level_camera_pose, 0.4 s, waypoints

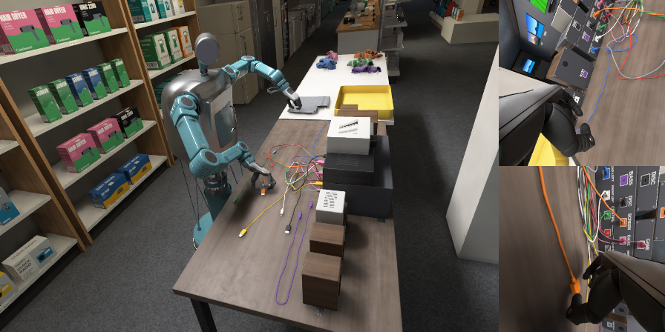R -35 817 1092, -7 78 -63, 99 0 -10, 20, tips 17 22 106, 17 72 107, 7 44 74. L 202 667 1682, 20 96 18, -68 0 73, 8, tips 17 -30 107, 18 -64 108, 6 -43 74. Base. Camera 830, -6 52 85, 99 12 0
R491704523493578437599500490020t500500500i500500500m500500500 L550667670520596518432500573008t500500500i500500500m500500500 B500500500

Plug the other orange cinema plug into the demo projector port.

R491707523494578437600500490020 Lm500499500
